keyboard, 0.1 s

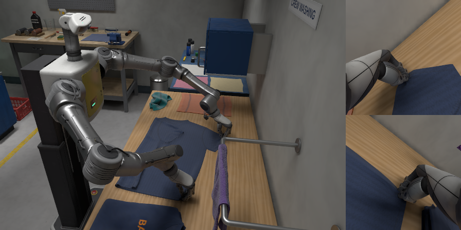R 63 930 866, -1 100 0, 97 1 -26, 0, tips 17 41 135, 25 54 135, 9 56 137, -11 51 132. L 307 923 1310, 0 100 0, -97 0 25, 0, tips 18 -46 134, 26 -53 135, 3 -51 135, -11 -51 131. Base. Camera 1749, 0 51 86, 100 -1 0

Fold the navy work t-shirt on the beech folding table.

R> a3 r5 w1 L> a7 r11 w1
